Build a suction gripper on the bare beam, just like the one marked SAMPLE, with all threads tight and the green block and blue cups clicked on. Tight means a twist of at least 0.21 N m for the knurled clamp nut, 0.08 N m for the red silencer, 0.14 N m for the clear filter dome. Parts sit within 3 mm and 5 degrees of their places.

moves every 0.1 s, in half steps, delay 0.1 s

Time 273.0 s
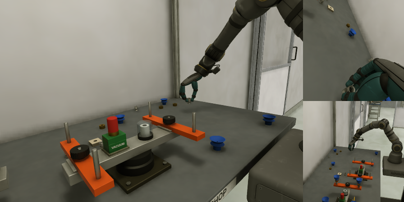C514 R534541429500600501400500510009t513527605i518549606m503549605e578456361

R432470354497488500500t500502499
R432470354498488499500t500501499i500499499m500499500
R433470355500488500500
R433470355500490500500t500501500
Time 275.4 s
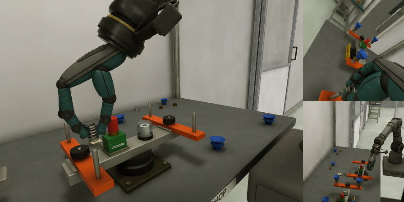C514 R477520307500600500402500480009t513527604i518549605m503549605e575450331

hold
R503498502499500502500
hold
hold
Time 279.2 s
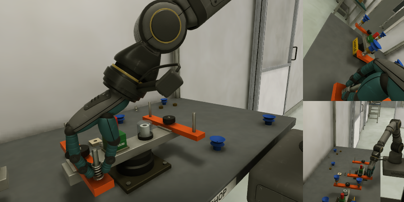C514 R478535307500600500402500480009t513527604i518549605m503549605e571452330

R502496501t500499500i500502500m500502500
R502482501t500498500i500502500m500503500
R502462504t500497500i500503500m500503500
R501434518500502500500t500494500i500507500m500507500
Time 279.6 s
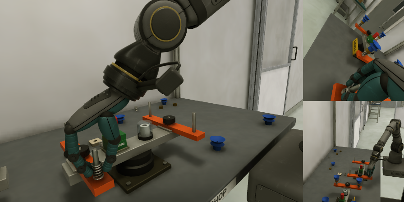C514 R478533307500600500402500480014t513525604i518551605m503552605e572451331

R500416538499506502500t500489500i500512500m500512500
R502422578500514503500t500485500i500516500m500516500
R502444616499522504500t500482500i500518500m500518500
R501476646499528504500t500485500i500516500m500515500
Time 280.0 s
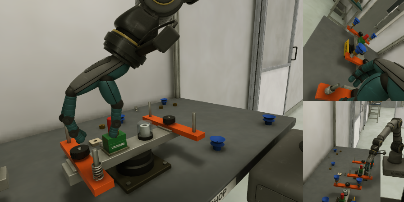C514 R478521317498600500401498486045t513510605i518567605m503568605e578449332

R501498659499530504500
R501512664499530504500
R501516664501530506500
R501518664501530506500
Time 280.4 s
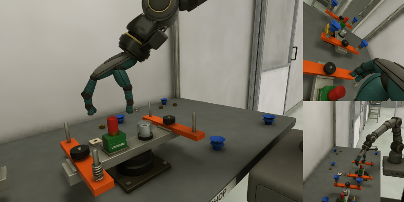C514 R477522342496600499400496502064t513501604i518578605m503577605e579449336

R501518664502530504500
R501518664502530504500
R502518665502530504500
R502518665502532507500
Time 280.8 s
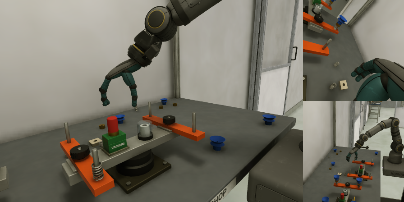C514 R477525369494600501402494519064t513500604i518578605m503577605e575451342

R502518662502532507500
R502518662502532507500
R502520662503530505500
R502520662503530505500
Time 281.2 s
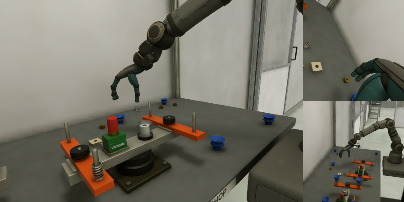C514 R477528395491600503407490536064t513500604i518578605m503577605e570455350

R502520662503530505500
R502518662503530505500
R502518662503532505500
R500518661503532505500
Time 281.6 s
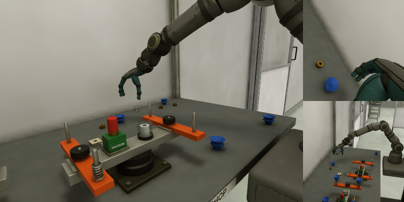C514 R477531421489599506415488551064t513500604i518578605m503577605e563463360

R500520661503532505500
R500528655503530505500
R500538645503528505500
R499550617505522504500
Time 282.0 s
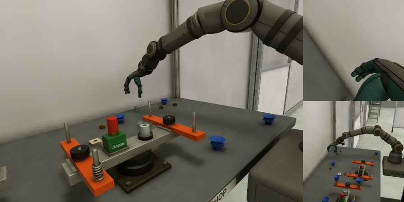C514 R477535447488599509425485564064t513500604i518578605m503577605e556478371

R499558588505516504500
R499554553503510502500
R500542528
R501524511
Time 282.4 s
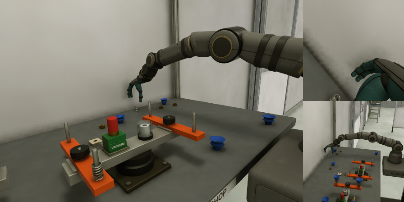C514 R477544458488599511430484569064t513500604i518578605m503577605e553493378

hold
hold
R500500500
hold
hold
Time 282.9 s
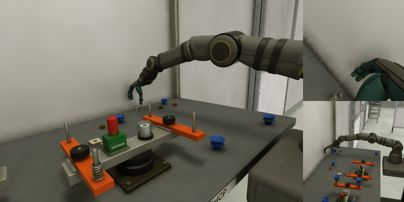C514 R477546459488599512430483570064t513500604i518578605m503577605e553494378

R500500500
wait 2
R500518500t500506500i500495500m500494500
R499536502t500512500i500489500m500489500
R499550502t500512500i500488500m500488500
R499548502t500512500i500489500m500488500
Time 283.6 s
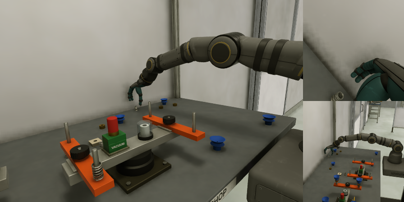C514 R476549459488599512430483570050t513508605i518570606m503570605e553497378

R500532500t500511500i500488500m500488500
R501518498t499510500i500488500m500488500
Rt499510500i500488500
Rt500509500i500494500m500494500
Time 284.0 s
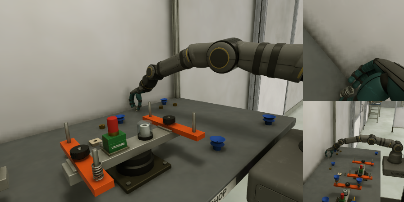C514 R476554459488599512430483570023t513520605i518556606m503556606e553498379

R502500501t500501499i500497499m500498499
Rt501505499i500495499m500495499
Rt500503500i500499500m500498500
Rt500503500i500498500m500499500
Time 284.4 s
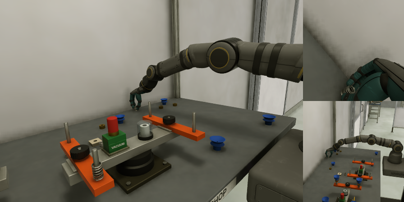C514 R476555459488599512430483570012t513526604i518550605m503550605e553499379

Rt500506498i499496498m500499499
R501498498t501509497i499494497m500497498
R502486494500496500500
R507470485500492500500t501509498i500494499m501497499
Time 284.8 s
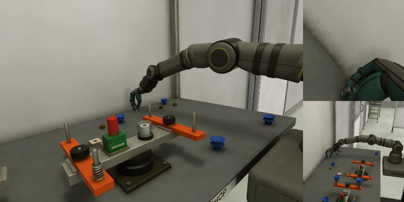C514 R476555459488599512430483570009t513528604i517549604m503550604e553498379

R519456464500476500500i500494499
R531450438500462500500
R538450413500446500500
R542454395500436500500t500507498i500495498m500497499
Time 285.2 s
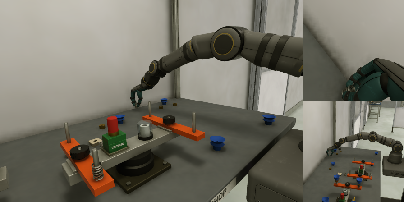C514 R479549453486599510422483560008t513528604i518549605m504550605e560483378

R543458388500432500500t500505499i500496499m500498500
R544460387500430500500t500504499i500497499m500499500e590436502
R545462388499430502500t501503499i499498500e580450499
R545466388497430500500t501502499i499499499
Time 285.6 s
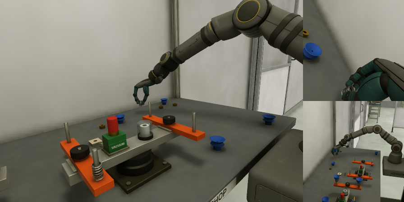C514 R486542435484599506405483528009t513528604i518549605m504550605e575471379

R546468391497430500500t501501499
R546468391498430499500i500499500m500499500
R546468391498430499500t500504499i500498499
R546468391498430499500t500508498i500495499m500498499
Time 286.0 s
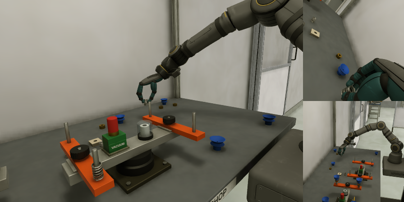C514 R493537417483599499402483490010t513527604i518550605m504550605e584466377

R546468391497430500500t500510497i500494497m500497498
R546468391497430500500i500494498m500496498
R546468391497430500500
R546468391498430499500
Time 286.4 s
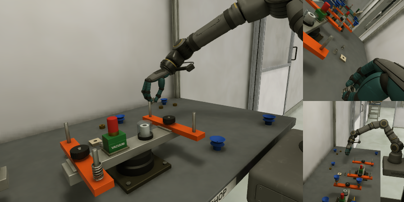C514 R500532399485599493413483454008t513528604i518548605m503549605e589462374

R546468391498430499500t501509498
R546468391498432499500
R546468391498430499500
R546468391498430499500
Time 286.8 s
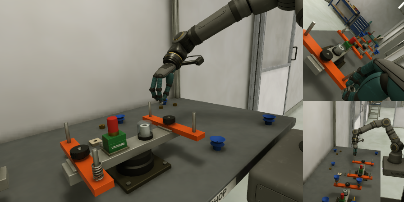C514 R508527381489599488436483425008t513528604i518548605m503549605e590458369

R546466391498430499500t501506498i499496499m500498499
R544468390498432499500t501505498i499497499
R544470392498432499500t501503499i499498500m500499500
R541476397498436499500
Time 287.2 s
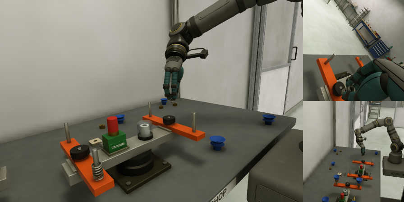C514 R515522363494599485469484406009t513528604i518549605m503549605e590455363

R538482410497442498500t500504499i500497499m500498500
R531490425497452498500
R522500446498466499500t500503499i500498499m500499499
R515508466500478500500t500502499
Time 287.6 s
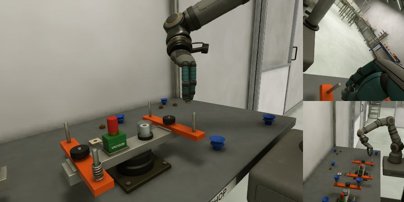C514 R521519348500599483500483401009t513527604i518549605m503549605e589453360

R508508483500488500500i500499500
Rt500504499i500497499
R501500498t500509498i500495498m501497499
Rt501510497i499494497
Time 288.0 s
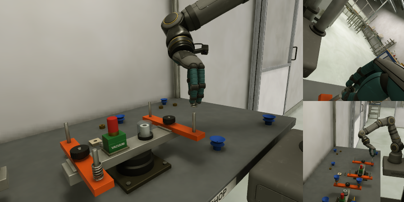C514 R522520345501599483507483402009t513527604i518549605m503550605e588453360

Ri499494498
hold
R502504504m500496499
R504508511
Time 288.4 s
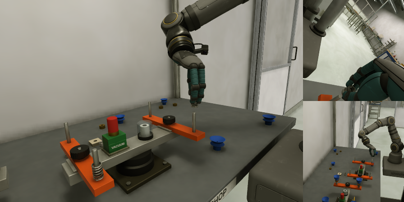C514 R522520345501599483507483402008t513529604i518549605m504550605e588453360

R504514511
R502514507t500507498i500495498
R498514496t500506499i500496499m500497499
R494514488t500505499
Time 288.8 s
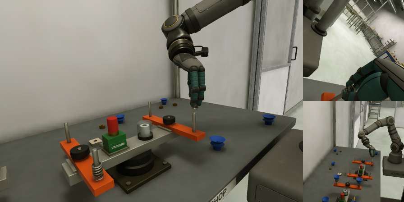C514 R523522346501599483507483402008t513528604i518548605m503549605e588454361

R494514488i500497499m500498499
R498512496t500504499i500498499m500499499
R500510503t500503499i500499499
R502506504t500502500i499500500
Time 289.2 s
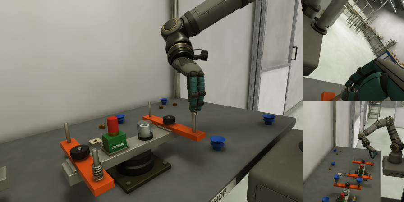C514 R522525344501599483507483402009t513527604i518548605m503549605e587454362

Rm500499500
Rt500504499i499498500
Rt500504499
Rt500503499
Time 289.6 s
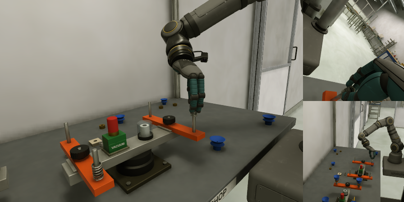C514 R522525345501599483507483402010t513527604i517549605m503550605e587454362

R502500501t500501499i500499499
R502510501m500499499
R502524501t500501500
R500540500t500503500
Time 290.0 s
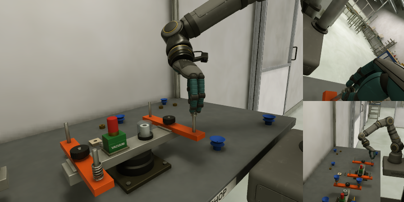C514 R522526345501599483507483402010t513527604i517549605m503550605e587455363

R499550502t501506498i500496499m501498499
R500546503t501507498
R500534503
R502520501m500497499
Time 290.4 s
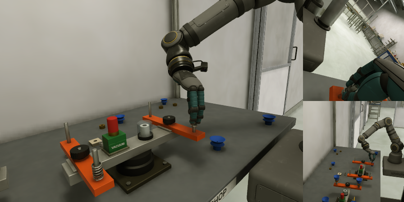C514 R522533345501599483507483402009t513528604i518549605m504550605e585457366

Rt500507498i500496499
hold
Rt500506498
hold
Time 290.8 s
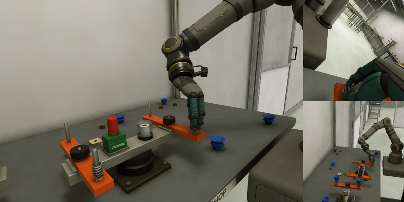C514 R522535345501599483507483402008t513528604i518549605m503550605e585458367

Rt500505499i499497499
Rt500502500i500498500m500499500
Rt500501500i501500500m500499500
Rt500499500i500501500m500501500
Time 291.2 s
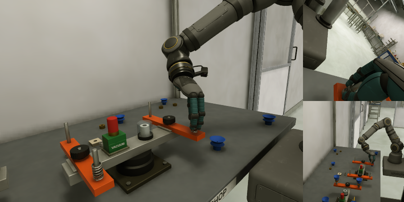C514 R522535345501599483507483402009t513527604i519549606m503550605e585457367

Rt500498500i500502500m500502500
R499490502t500498500i500502500m500503500
R499474502t500497500i500503500m500503500
R495458503500502500500t500492500i500510500m500509500
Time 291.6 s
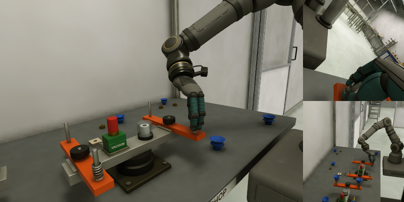C514 R522534345501599483507483402014t513525604i519552605m503553605e585457366

R488448506500508500500t500486500i499515500m500514500
R470452512503524500500t500482500i499518500m500517500
R444462519504542501500t500481500i499518500m500518500
R420478526506558499500t500487500
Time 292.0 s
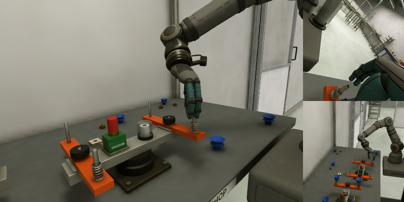C514 R518527346500599485497485401050t513508605i518571606m503570606e586455363

R407490531507568498500t500493500
R400496533507574498500
R399502535508576499500
R396504535507576498500
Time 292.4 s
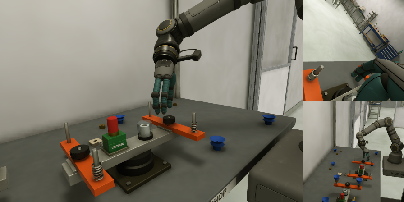C514 R502525351496599489459489409064t513501604i517577606m503577605e583456363

R396506535508576496500
R396506535507576495500
R396508535507576495500
R396512535507576495500
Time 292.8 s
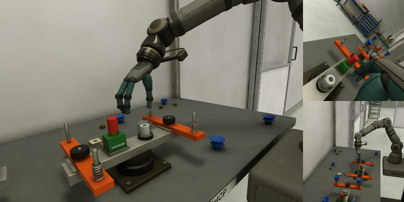C514 R486527357496600495426494434064t513501604i517577606m503577605e577457362

R396518535507576495500
R400532533505572497500
R407550531505568497500
R420568526504558495500
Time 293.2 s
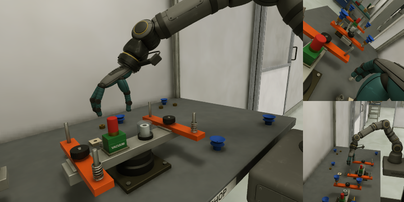C514 R469531362499600498405498468064t513501605i517577606m503577605e567460359

R441578520502544497500
R462576513503528500500
R483562509
R493542505502506501500
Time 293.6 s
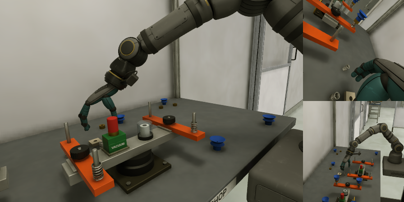C514 R461543364500600500401500488064t513501605i517577606m503577605e558465357

hold
hold
hold
hold
